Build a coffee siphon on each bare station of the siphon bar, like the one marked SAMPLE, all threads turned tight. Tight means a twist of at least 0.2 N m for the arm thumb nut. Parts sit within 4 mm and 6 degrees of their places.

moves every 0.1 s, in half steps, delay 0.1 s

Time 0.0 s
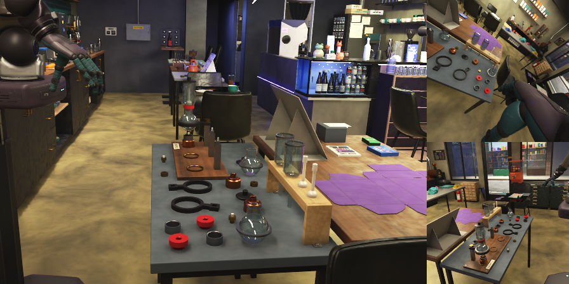C516 R414542507500600500600500493096t515488623i521606624m504606625r487607622l472604602e347436562

hold
B504498500
B514494500
B529489500
R506502496 B543484500
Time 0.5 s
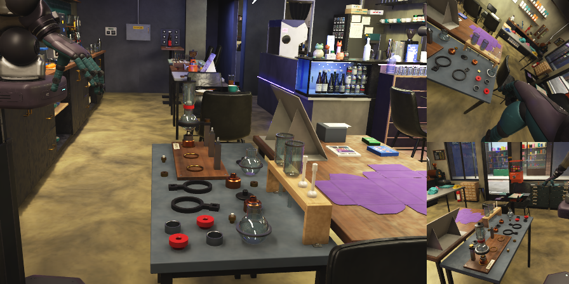C516 R418541505500600500600500493096t515488623i521606624m504606625r487607622l472604602e352436560

B553480500
R505502498 B557477499
B558477499
B554479499
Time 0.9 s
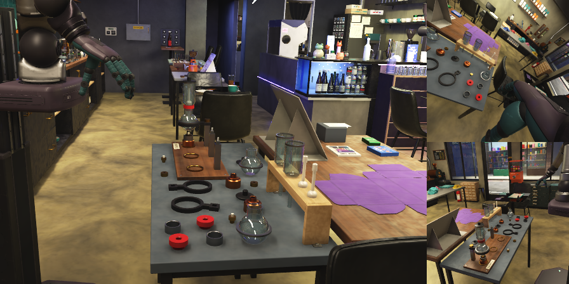C516 R442542494500600500600500493096t515488623i521606624m504606625r487607622l472604602e374436549

B546482500
B534487500
B520492500
hold
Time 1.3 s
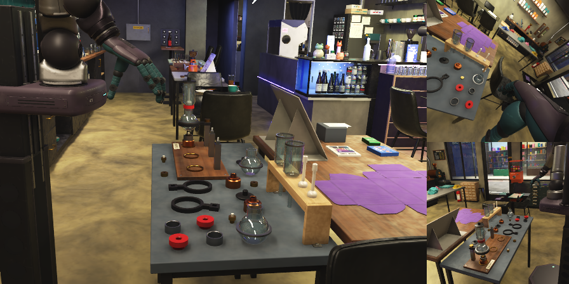C516 R457542486500600500600500493096t515488623i521606624m504606625r487607622l472604602e389436542

hold
hold
hold
hold
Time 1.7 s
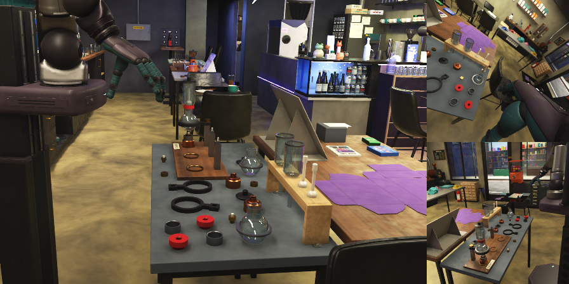C516 R456542487500600500600500493096t515488623i521606624m504606625r487607622l472604602e389436542

hold
hold
hold
hold
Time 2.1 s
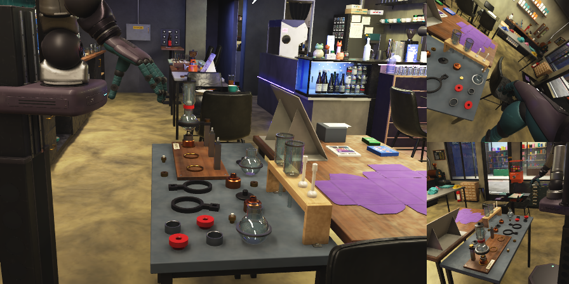C516 R456542487500600500600500493096t515488623i521606624m504606625r487607622l472604602e389436542

hold
Ri501500500m501500500r500484501l500495502
Ri502500500r500456492l502471507
Ri502500500m502500500r502439465l506443491
Rr503454448l507443463
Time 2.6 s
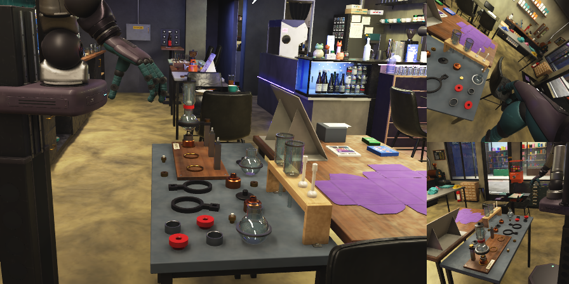C516 R456542487500600500600500493096t515488623i523605624m505606625r488559610l474570608e389436542

Rl504469455
Rl500493469
Rl500500490
R499500502t500503501i500496501m500496500r500501496l501501495
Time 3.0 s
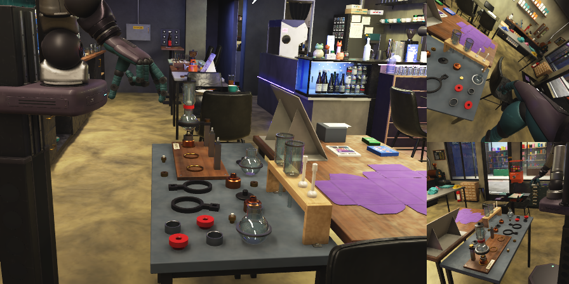C516 R456542487500600500600500493096t515488623i523606624m506606625r490539570l478538562e389436542

R508508508t500512501i500485501m500488500r500501496
R517518516m500488500
R536536531t500512500i501490500m500488500
R552554545t500506501i500499500m500497500
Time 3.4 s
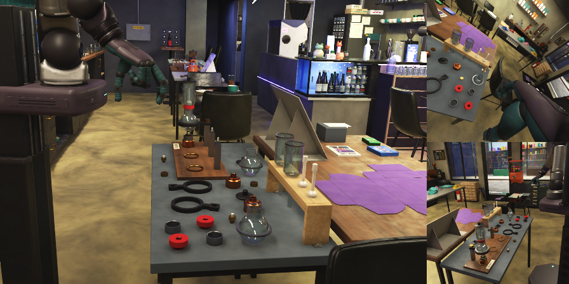C516 R459545489500600500600500493076t515501624i523590625m506593625r490540566l479539559e390437541

R568570558t500503500i500498500m500498500
R578580565t500509500i500496500m500496500r500500499
R584586572t501522499i500489500m500489499r500500497l500500498
R586588573t500502500i500498500m500498500r499500500l500499500
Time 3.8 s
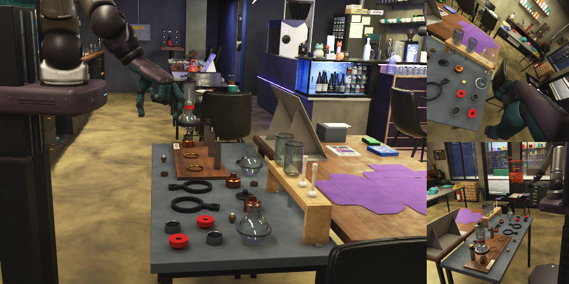C516 R471557499500600500600500493058t515513625i524585626m506586625r490540565l479539559e395440531

R585590575500502500500t500493500i500503500r500500501l500500501
R585588575i500506500
R586588573
R586588573
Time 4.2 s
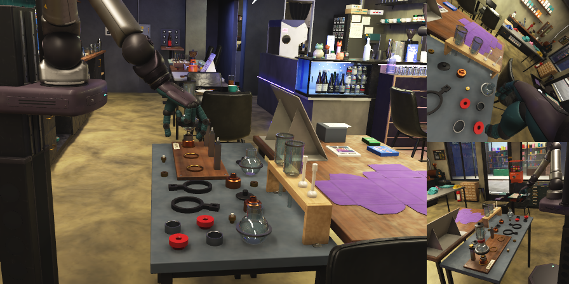C516 R486572511499600500600501492067t515506625i524588626m506588625r490540566l479539560e406450517

R586588573499502497500
R588588574
R588588574e592614440
R586588573e599614463
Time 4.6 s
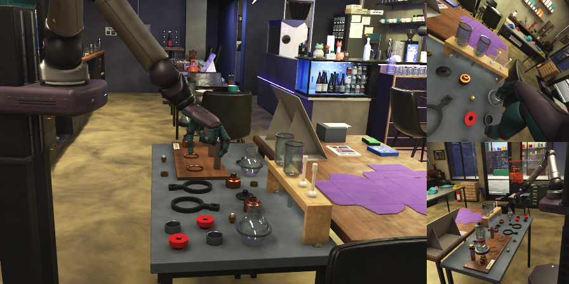C516 R500587523500600500600500491067t515506625i524588626m506588625r490540566l479539560e420467504

R585588575e601612479
R583588574e602610497
R585588575e602608512
R585588575e600608526
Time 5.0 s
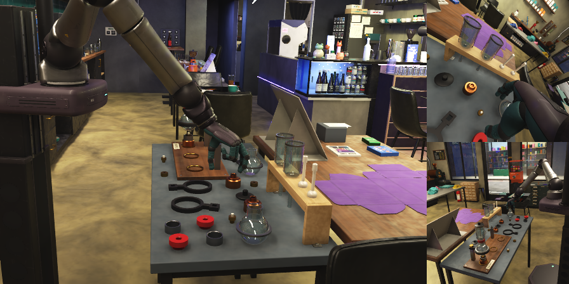C516 R515602535500600500600500491067t515506625i524588626m506588625r490540566l479539560e437485502

R584586572498502499500e594600539
R581584568e587596547
R568572558
R553556547
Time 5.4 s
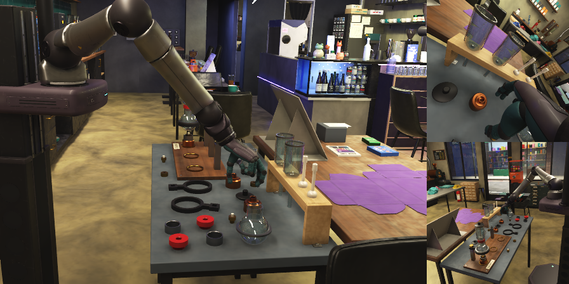C516 R529617546499600500600501491067t515506625i524588626m506588625r490540566l479539560e452501509

R535536531501500498500
R519518517
R508506508
hold
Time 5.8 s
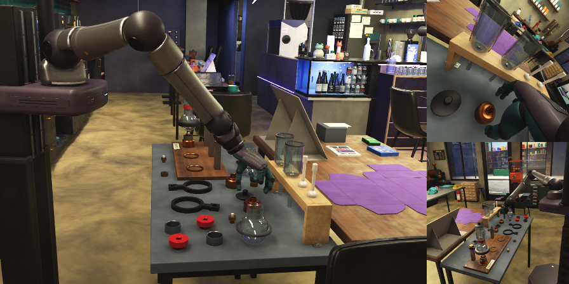C516 R534621550500600500600500491067t515506625i524588626m506588625r490540566l479539560e456506513

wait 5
R496498498
hold
hold
hold
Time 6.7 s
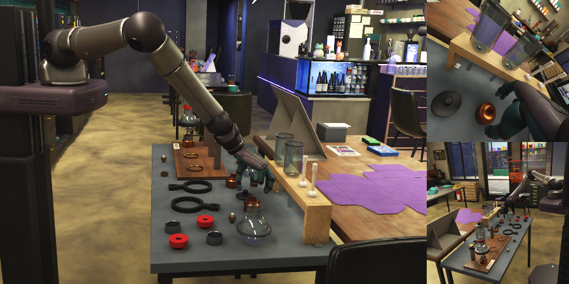C516 R534621550500600500600500491067t515506625i524588626m506588625r490540566l479539560e456506513

R497518501
R496538500t500499500i500501500
R496560500t500506500i500498500m500497500r500500499l500500499
R496566498t500504500i500496500m500496500r499500500l500499500e507566499
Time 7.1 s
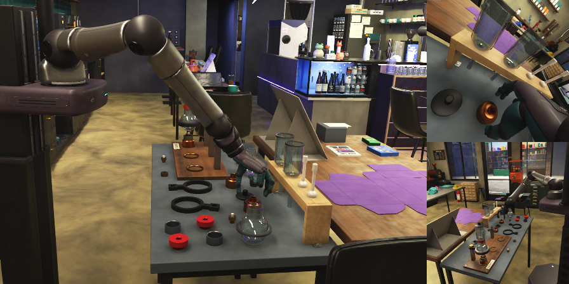C516 R533626550500600500600500491066t515507625i524588626m506588625r490540566l479539559e457511513

R498558499r499500500e506560501
R498544499t500503500i500499500m500498500e503548499
R498524499t500513499i500495500m500493499r500501498l501501498
Rt500503500i500498500m500497500r501500500l501501500
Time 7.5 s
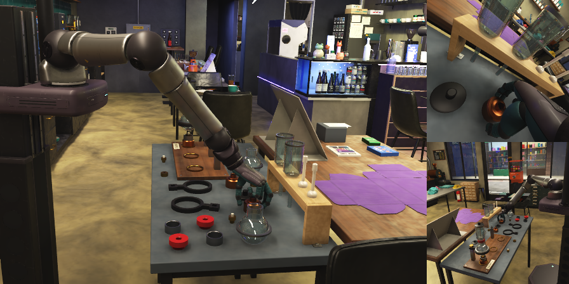C516 R533635550500600500600500491055t515514625i523584626m506583625r489540565l479539559e457519512

Rt500496500m500501500
Rt500503500i500498500m500498500r500500501
Rt501518497i500492499m500492498r500501498l500500498
Rt502530493i499486498m500486497r500500497
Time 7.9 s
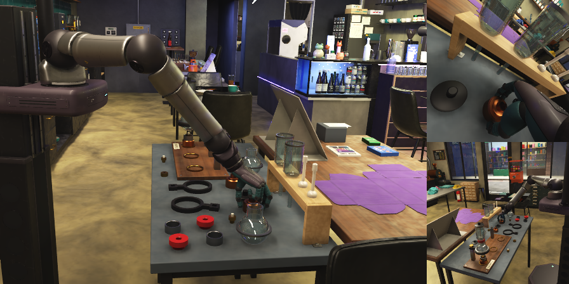C516 R533635550500600500600500491050t515516625i524582626m506581625r490540565l479540559e457519512

Rt502531492i499485498m500485497r500500497l500500497
Rt502531491i498483497m500483496r500500497l501500498
Rr500500497l501501498
Rr500500497l501501498
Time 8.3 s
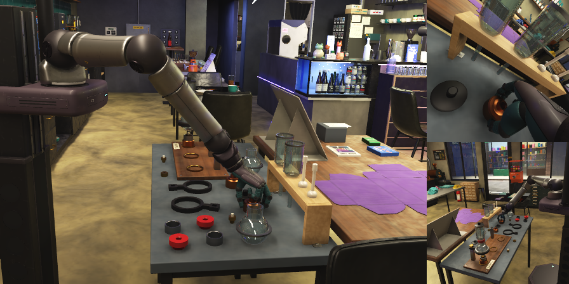C516 R533635550500600500600500491048t515517624i524581625m506580625r490540561l479540556e457519512

Ri499483498r500500497l500500498
hold
Rr500501497l500500498
hold
R499490502
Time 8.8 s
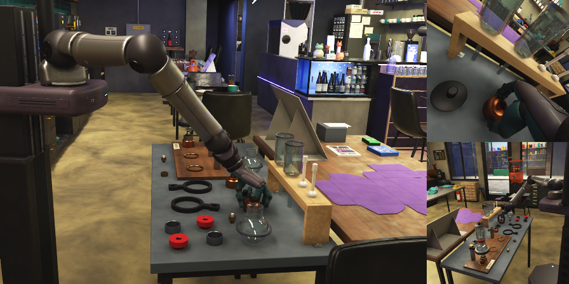C516 R533635550500600500600500491048t515517624i524581625m506580625r491541558l479540553e457519512

R499476502r499501499l500501499
R490464513500496500500
R471460535500492500500
R448462564500486500500r500502499l500501499e493470495
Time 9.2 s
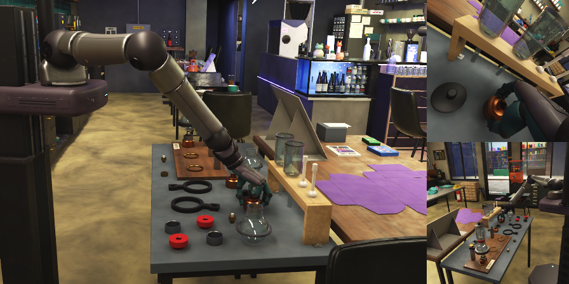C516 R533632551500600500600500492048t515517624i524581625m506580625r490542556l478541552e457515512

R428468589500480500500e495484496
R417472604500474500500e498490499
R412478612500470500500e504494506
R413480615500468500500e511496516
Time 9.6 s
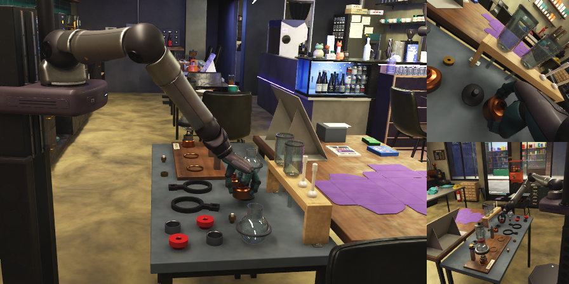C516 R522627565500600500600500503048t515517624i524581625m506580625r490543556l478542551e456513512

R412482616500468500500e512498516
R414482617500466500500e519498526
R417482619500464500500e524500535
R421484620502462501500e529504548
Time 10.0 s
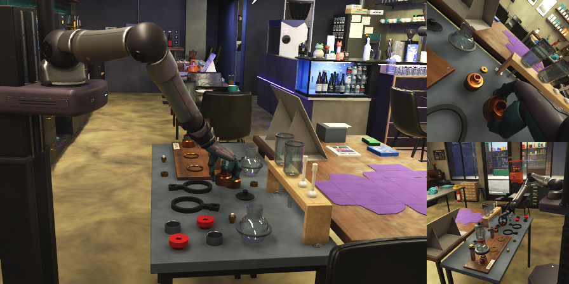C516 R508624585500600500598500522048t515517624i524581625m506580625r490543556l478542551e459513515

R426488625501462503500e534504557
R431488627501462503500t503531491e537506569
R437488629500462500500e540504574
R442490632500462500500e540504588
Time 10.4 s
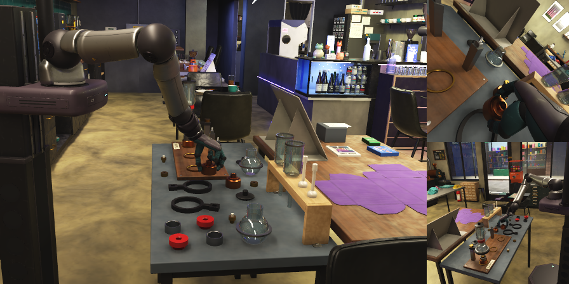C516 R496622606500600500590500543048t515517624i524581625m506580625r490543556l478542551e465513526

R448492634500462500500e539504596
R453494637500462500500
R459494637502464501500
R465494640502464501500e526500616
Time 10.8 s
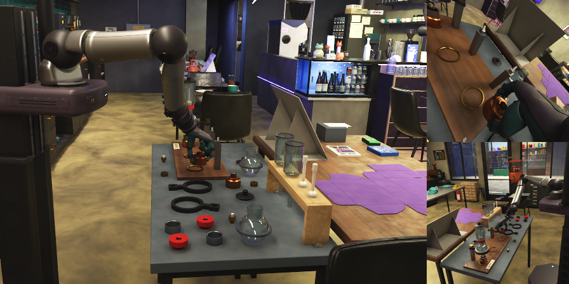C516 R488621628500600499579501561048t515517624i524581625m506580625r490543556l478542551e471514543

R469496641502466501500e519500620
R473498641501468498500e513502626
R473500641501470498500e505502627
R475502637501472498500e498506624
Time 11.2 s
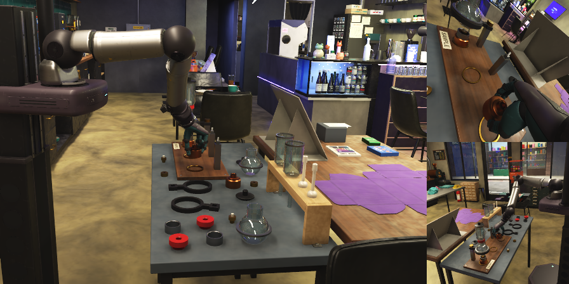C516 R483621652500600499566501575048t515518624i524581625m506580625r490543556l478542551e474513563

R474508633502476501500
R478514615502482501500
R484520587502488501500
R489520554
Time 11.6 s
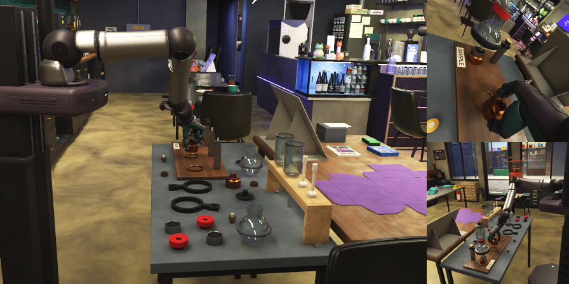C516 R479623673499600499555501584047t516518624i525581626m506579625r490543556l478542551e472515582

R494514528
R497506512501500498500
Rt504531492i497482497
hold
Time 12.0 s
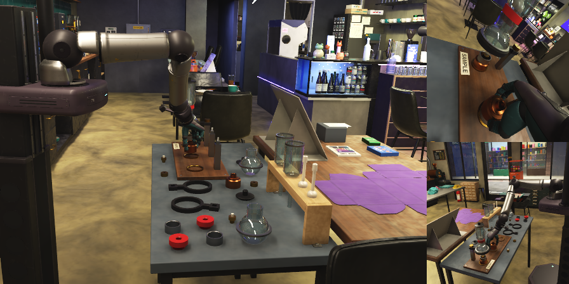C516 R478626679500600500554500584047t516518624i525581626m506579625r490543556l478542551e472517586

hold
hold
hold
hold
